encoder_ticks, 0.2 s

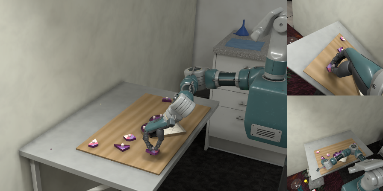R joints 79 5 -90 110 43 -96 93, 414 168 72, 0 0 -100, 99 15 0, 5, tips 15 37 124, 24 56 125, 6 57 125, -9 41 57, -21 40 52. Torso joints 631. Base. Camera -102 1299 849, 41 -82 -41, -89 -45 2
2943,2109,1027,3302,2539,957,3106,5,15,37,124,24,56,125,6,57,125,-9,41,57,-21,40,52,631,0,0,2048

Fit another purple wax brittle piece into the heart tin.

2967,2261,1018,3371,2576,1140,2894,0,16,45,121,23,51,123,5,53,123,-10,42,56,-21,40,52,631,0,0,2048
